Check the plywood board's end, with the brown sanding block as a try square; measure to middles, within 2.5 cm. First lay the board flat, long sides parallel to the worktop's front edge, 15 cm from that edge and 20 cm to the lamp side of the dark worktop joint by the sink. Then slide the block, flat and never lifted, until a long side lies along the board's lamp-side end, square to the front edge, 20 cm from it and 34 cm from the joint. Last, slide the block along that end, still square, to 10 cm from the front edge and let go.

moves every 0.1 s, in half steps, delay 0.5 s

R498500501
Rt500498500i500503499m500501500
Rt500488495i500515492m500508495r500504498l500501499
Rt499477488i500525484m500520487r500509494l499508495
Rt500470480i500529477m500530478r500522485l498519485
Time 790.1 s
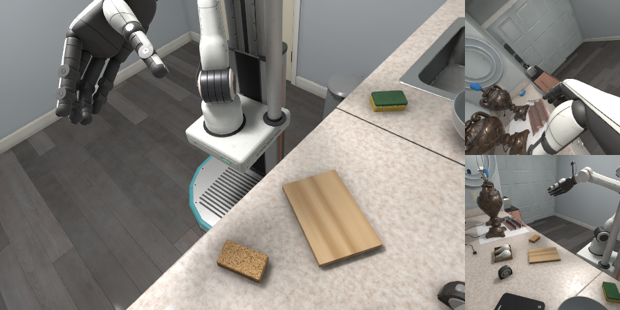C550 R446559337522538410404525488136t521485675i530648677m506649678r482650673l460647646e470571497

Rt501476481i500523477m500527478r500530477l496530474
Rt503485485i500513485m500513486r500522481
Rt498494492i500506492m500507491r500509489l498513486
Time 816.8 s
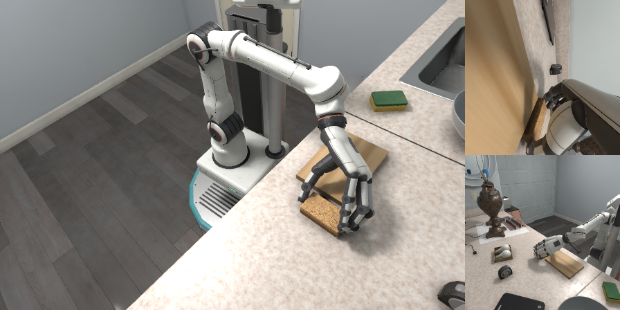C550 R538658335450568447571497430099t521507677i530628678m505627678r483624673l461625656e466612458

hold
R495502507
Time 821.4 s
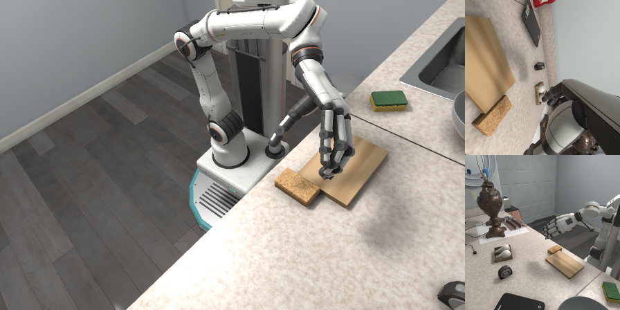C550 R523624351450569447571498430124t521494677i530639678m506640678r483640673l461638650e454613468

hold
hold
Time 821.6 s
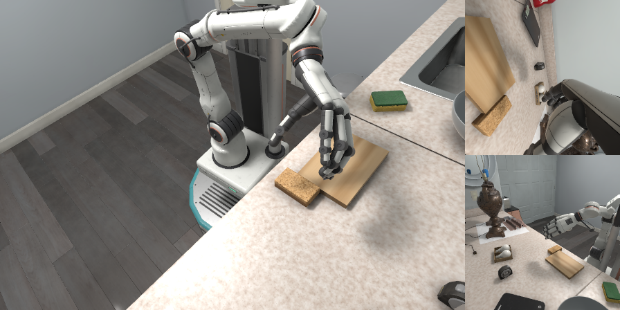C550 R523624351450569447571498430124t521494677i530639678m506640678r483640673l461638650e454613468

done
